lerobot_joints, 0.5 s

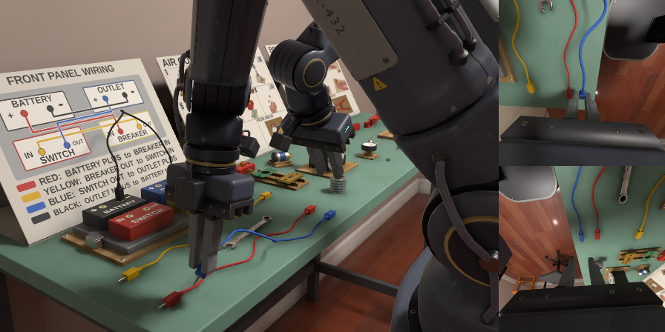R joints -9 41 26 109 -56 82 -20, 390 -145 100, -2 -51 -86, 100 -3 -1, 24. L joints 3 30 16 116 -48 52 -43, 400 189 61, 1 15 -99, -100 3 0, 11. Torso joints 525. Base. Camera 16 619 374, 56 -77 -30, -81 -58 0
{"right_j1.pos": -9.1, "right_j2.pos": 41.0, "right_j3.pos": 25.6, "right_j4.pos": 108.8, "right_j5.pos": -55.8, "right_j6.pos": 82.2, "right_j7.pos": -20.4, "right_grip.pos": 22, "left_j1.pos": 2.6, "left_j2.pos": 30.2, "left_j3.pos": 16.3, "left_j4.pos": 116.2, "left_j5.pos": -48.3, "left_j6.pos": 52.4, "left_j7.pos": -43.5, "left_grip.pos": 10, "t1.pos": 524.7, "forward.pos": 0.0, "left.pos": 0.0, "turn_left.pos": 0.0}

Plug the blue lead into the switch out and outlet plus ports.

{"right_j1.pos": -18.5, "right_j2.pos": 53.2, "right_j3.pos": 20.6, "right_j4.pos": 102.3, "right_j5.pos": -58.3, "right_j6.pos": 91.5, "right_j7.pos": -13.5, "right_grip.pos": 22, "left_j1.pos": 18.5, "left_j2.pos": 25.0, "left_j3.pos": 25.0, "left_j4.pos": 115.8, "left_j5.pos": -29.5, "left_j6.pos": 46.1, "left_j7.pos": -65.8, "left_grip.pos": 0, "t1.pos": 524.7, "forward.pos": 0.0, "left.pos": 0.1, "turn_left.pos": 0.0}
